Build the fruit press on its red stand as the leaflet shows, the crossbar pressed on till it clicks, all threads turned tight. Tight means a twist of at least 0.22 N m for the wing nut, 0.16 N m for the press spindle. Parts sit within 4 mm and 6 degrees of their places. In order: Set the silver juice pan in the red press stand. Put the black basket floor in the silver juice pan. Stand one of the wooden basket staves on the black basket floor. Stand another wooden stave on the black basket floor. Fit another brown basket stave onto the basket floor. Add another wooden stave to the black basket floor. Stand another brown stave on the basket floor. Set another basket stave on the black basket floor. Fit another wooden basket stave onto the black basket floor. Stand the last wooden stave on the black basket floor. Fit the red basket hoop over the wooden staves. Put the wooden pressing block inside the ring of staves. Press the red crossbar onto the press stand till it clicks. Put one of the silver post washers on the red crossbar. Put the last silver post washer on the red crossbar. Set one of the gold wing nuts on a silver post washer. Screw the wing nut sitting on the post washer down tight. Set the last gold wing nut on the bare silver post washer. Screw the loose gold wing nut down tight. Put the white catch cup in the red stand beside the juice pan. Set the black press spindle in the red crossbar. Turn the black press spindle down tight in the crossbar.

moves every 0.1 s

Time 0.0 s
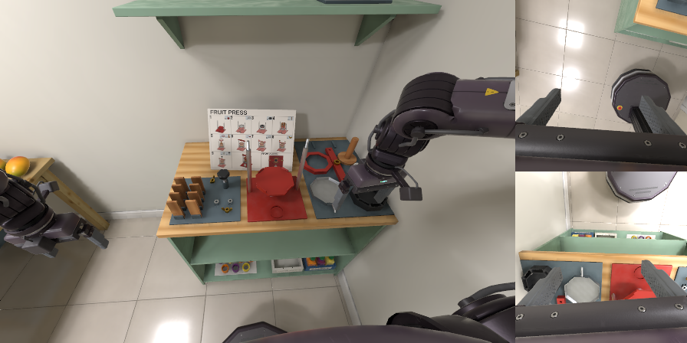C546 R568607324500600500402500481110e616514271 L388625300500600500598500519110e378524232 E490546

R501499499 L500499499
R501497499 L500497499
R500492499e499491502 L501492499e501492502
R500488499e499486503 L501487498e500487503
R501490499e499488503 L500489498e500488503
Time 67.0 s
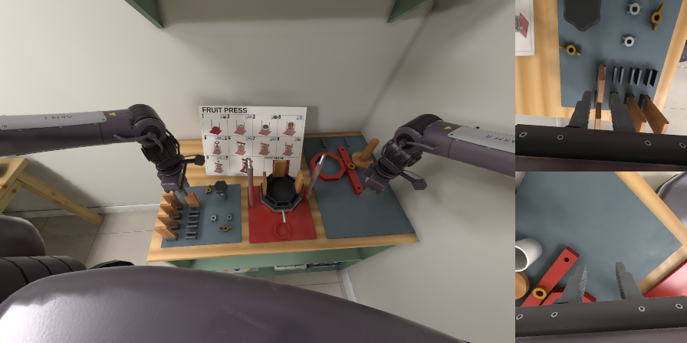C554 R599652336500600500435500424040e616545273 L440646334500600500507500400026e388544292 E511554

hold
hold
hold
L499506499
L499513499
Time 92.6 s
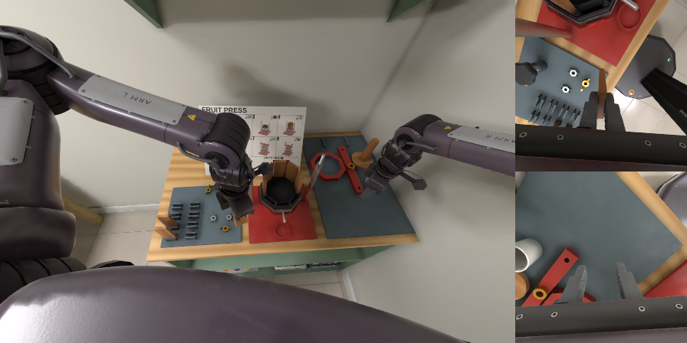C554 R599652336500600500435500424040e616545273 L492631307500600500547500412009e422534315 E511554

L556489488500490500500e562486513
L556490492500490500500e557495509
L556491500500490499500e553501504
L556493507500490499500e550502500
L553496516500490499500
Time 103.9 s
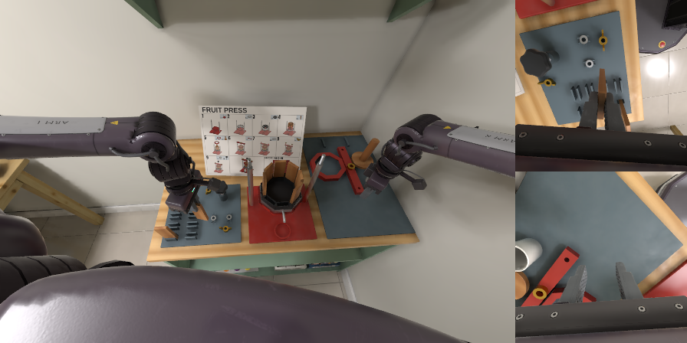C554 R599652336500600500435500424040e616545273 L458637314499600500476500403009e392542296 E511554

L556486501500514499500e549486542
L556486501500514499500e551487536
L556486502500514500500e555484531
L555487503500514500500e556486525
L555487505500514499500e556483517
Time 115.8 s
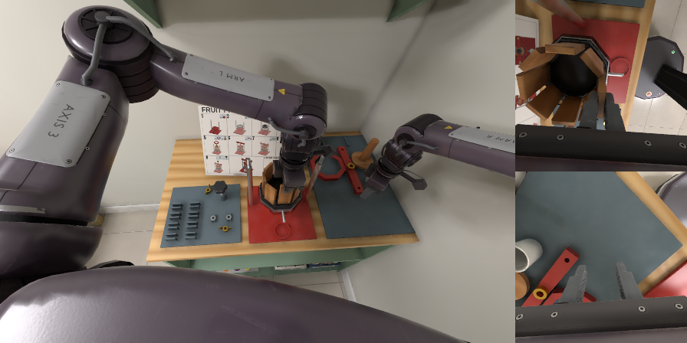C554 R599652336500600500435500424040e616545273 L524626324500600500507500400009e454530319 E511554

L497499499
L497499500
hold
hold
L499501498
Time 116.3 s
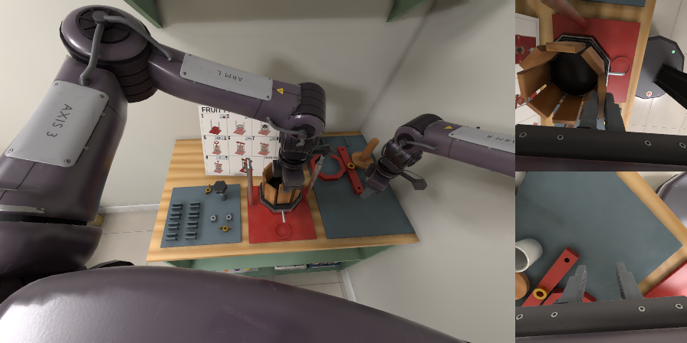C554 R599652336500600500435500424040e616545273 L523626325500600500507500400009e454530319 E511554

L499503497
L498506498500501501500
L498509499
L499512499
L499514499
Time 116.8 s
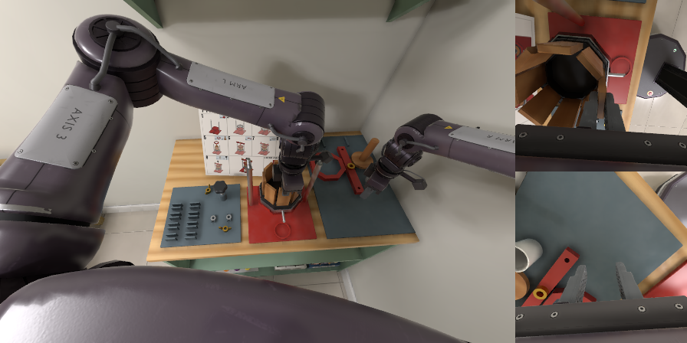C554 R599652336500600500435500424040e616545273 L523631324499600500506500400009e455533319 E511554

L498513499
L498510499
L498506499
hold
L499499499
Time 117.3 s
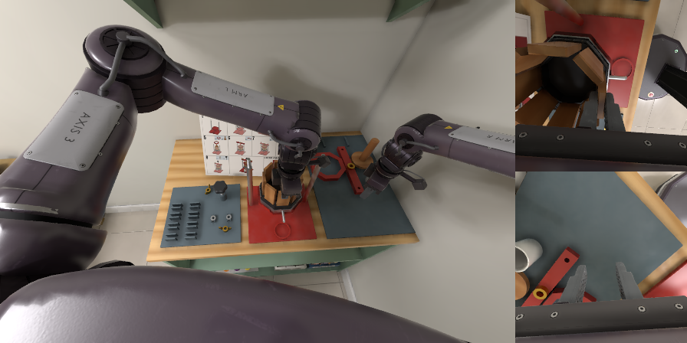C554 R599652336500600500435500424040e616545273 L523635324499600500506500400009e456536320 E511554

hold
hold
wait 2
L498499499500500499513
hold
hold
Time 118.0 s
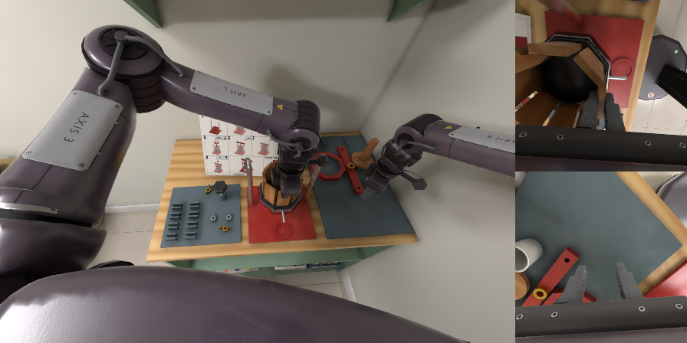C554 R599652336500600500435500424040e616545273 L523635324500600500506500400009e455536320 E511554

hold
hold
hold
hold
hold
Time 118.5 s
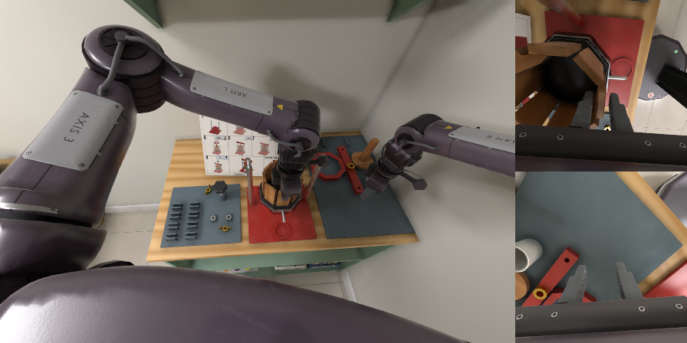C554 R599652336500600500435500424040e616545273 L523635324500600500506500400022e455536320 E511554

hold
hold
L500500499
hold
hold
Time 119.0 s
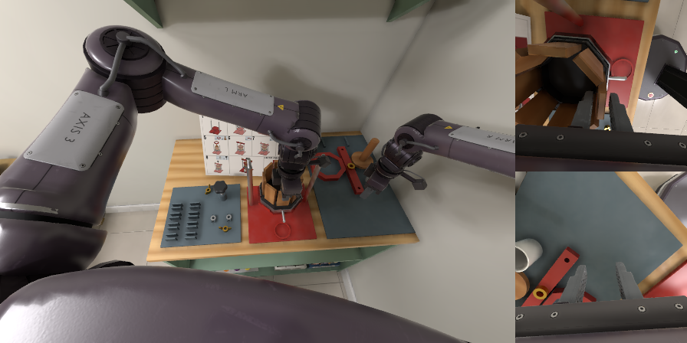C554 R599652336500600500435500424040e616545273 L523635324500600500506500400022e456536320 E511554

hold
L497481498
L492466497500500500518e490481497
L472470492e473481497
L452483486e455488497
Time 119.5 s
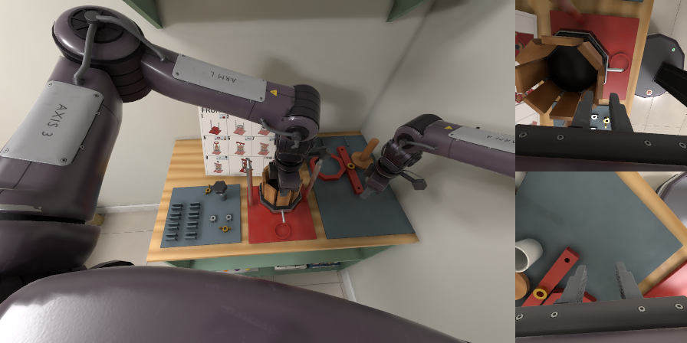C554 R599652336500600500435500424040e615545273 L518625323500600500506500400022e448530319 E511554

L442497484e449496495
L441509482
L445519480
L450524479
L459524480
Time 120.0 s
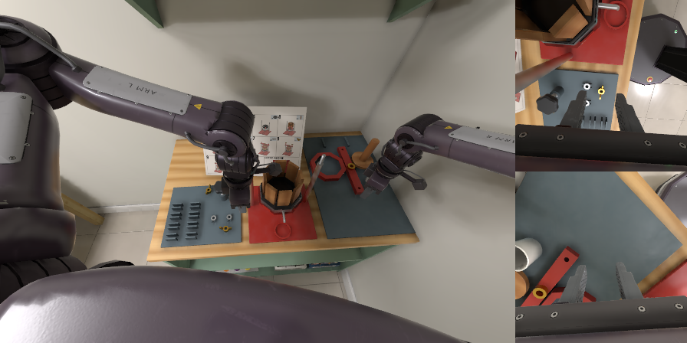C554 R599652336500600500435500424040e616545273 L491630314500600500506500400040e421532315 E511554

L469521484
L482513490
hold
hold
hold
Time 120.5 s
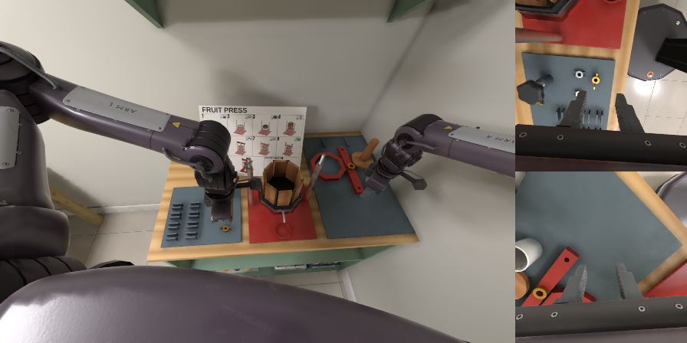C554 R599652336500600500435500424040e616545273 L480637309500600500506500400040e414536312 E511554

hold
B500500501
B501498509
B502496525
B502493542
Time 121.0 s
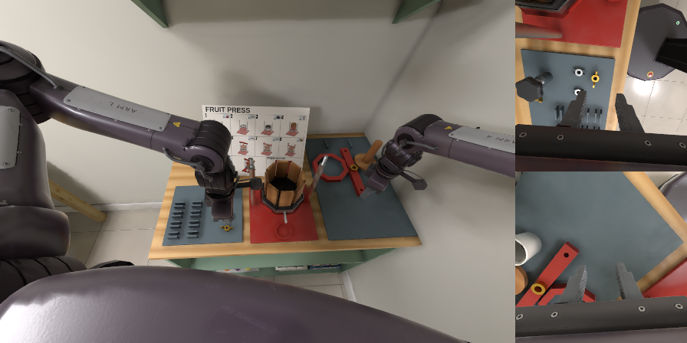C554 R599652336500600501435500424040e616545273 L480637309500600500506500400040e414536313 E511554

B503491555
B504489563
B505489564
B504490560
B503491552
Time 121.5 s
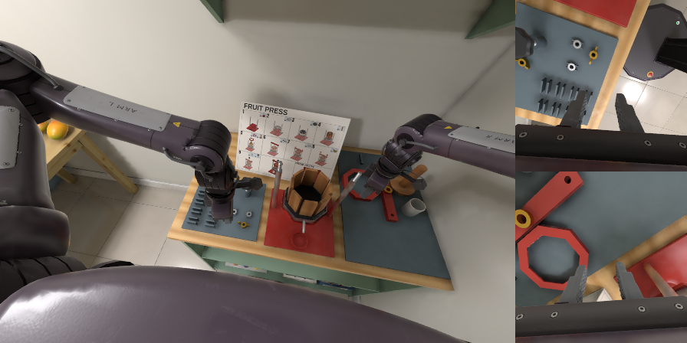C554 R599652336500600500435500424040e615545276 L480637309500600500506500400040e413536311 E511554

B502493539
B502496522
hold
hold
hold
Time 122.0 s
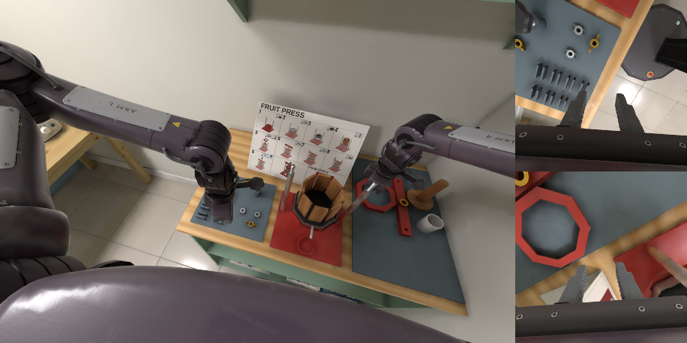C554 R599652336500600500435500424040e616545273 L480637309500600500506500400040e414536312 E511554

hold
hold
R505506499502505502500
R512514499505510505500
R515518499507512507500
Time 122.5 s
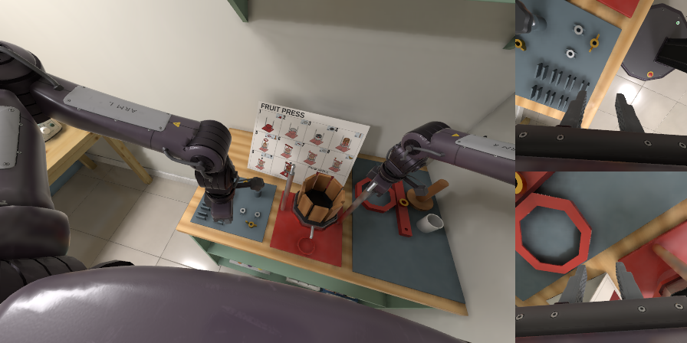C554 R603656336495600505428500431040e619548270 L480637309500600500506500400040e414536312 E511554

R515518499507512507500
R515518499507512506500
R513518501508512505500
R510519502507511504500
R506518502506509503500
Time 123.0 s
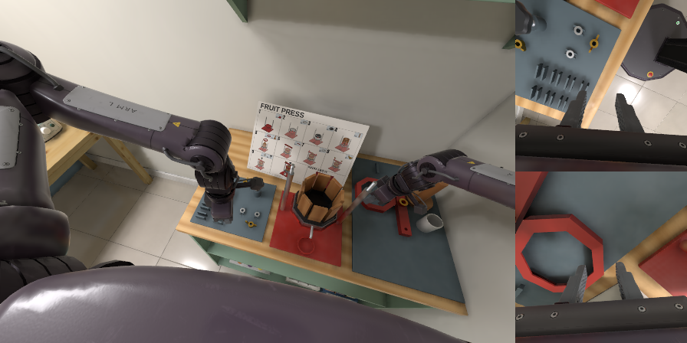C554 R610667338488597520415500448040e623555262 L480637309500600500506500400040e414536313 E511554

R502510501504505502500
hold
hold
R499499499
hold
R499500499
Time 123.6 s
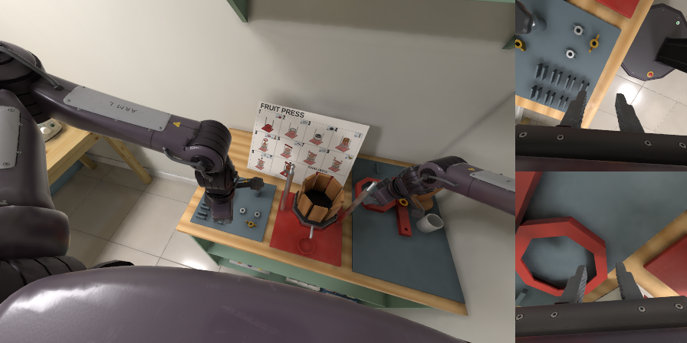C554 R610669338487597523413500451040e624557260 L480637309500600500506500400040e414536312 E511554

R498505500
R497511502
R497515503
R498515503
R498513502
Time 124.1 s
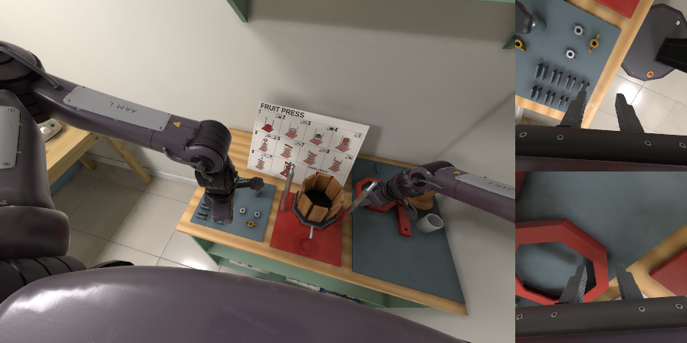C554 R610676339487597522413500450040e622561264 L480637309500600500506500400040e414536312 E511554

R498509501
R498503500
R499500499
R499499499500500500469
Re497499505
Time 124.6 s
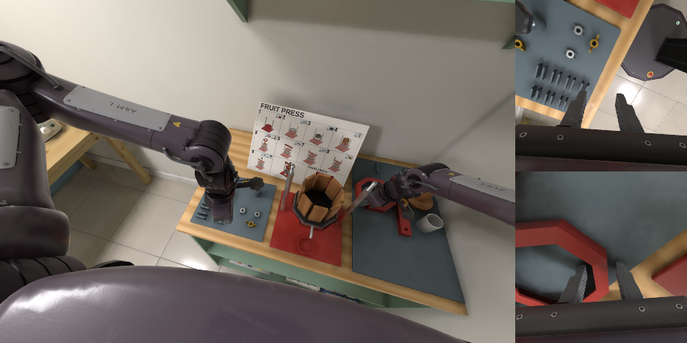C554 R609678340487597523413500450040e621563265 L480637309500600500506500400040e414536312 E511554

hold
hold
hold
hold
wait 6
R499498500
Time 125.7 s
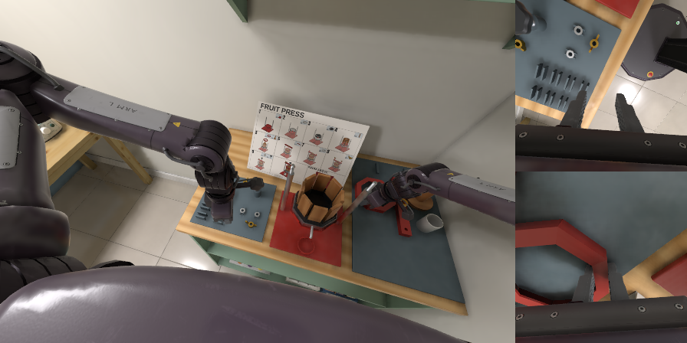C554 R609678340487597522413500450017e620562265 L480637309500600500506500400040e414536312 E511554

hold
hold
R499498499
hold
R499495499
R499480499
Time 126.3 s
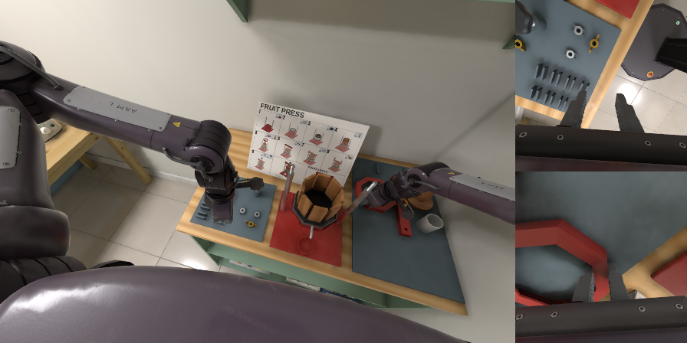C554 R609677340487597522413499450017e620562265 L480637309500600500506500400040e414536312 E511554

R499463499
R499448498
R497439498e510472487
R492435497e507471488 Le500501500
R487437495
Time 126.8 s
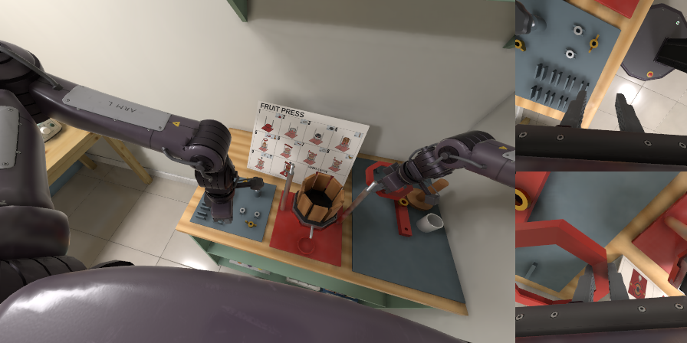C554 R608650339487597523413500451017e626548257 L480637309500600500506500400040e414536312 E511554

R481439494
R475441492
R469444490
R465446489e498481499
R463448488e497480501
